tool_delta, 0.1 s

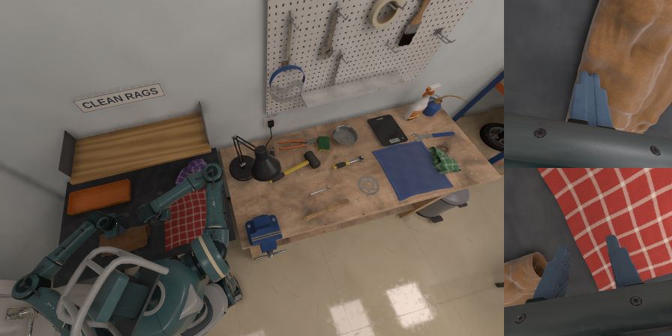R -471 1087 334, -7 97 25, 100 8 0, 40. L -718 1189 287, -1 100 0, 25 0 -97, 0. Base. Camera 1218, -4 88 47, 100 4 0

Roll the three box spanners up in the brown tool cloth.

R500500500 L500496501500500500501 B500500500
